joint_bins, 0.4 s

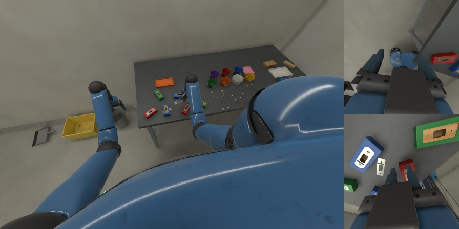R joints 16 19 90 0 -109 38, 527 -345 57, 0 0 -100, -81 -58 0, 31. L joints -6 32 82 0 -114 6, 604 159 125, 0 0 -100, 0 -100 0, 94. Torso joints 730. Camera 90 -26 788, 45 -19 -87, -40 -92 0

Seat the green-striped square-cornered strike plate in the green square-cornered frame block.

105 148 97 129 139 227 85 128 128 129 128 128 128 255 128
